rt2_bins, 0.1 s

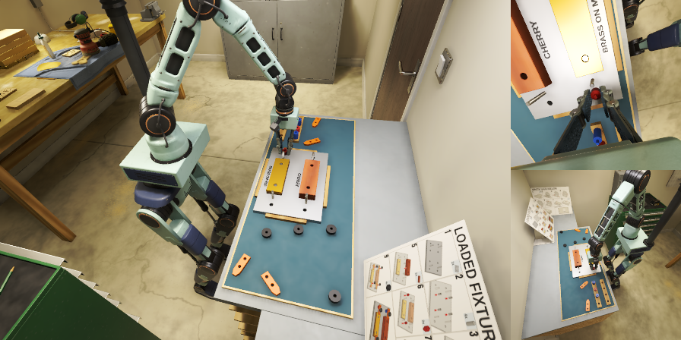R 401 197 54, 0 0 -100, -100 0 0, 20. Base. Camera 549 -608 786, -23 66 -72, 96 25 -8

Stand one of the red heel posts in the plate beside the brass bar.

0 128 128 127 128 128 128 235 128 128 128
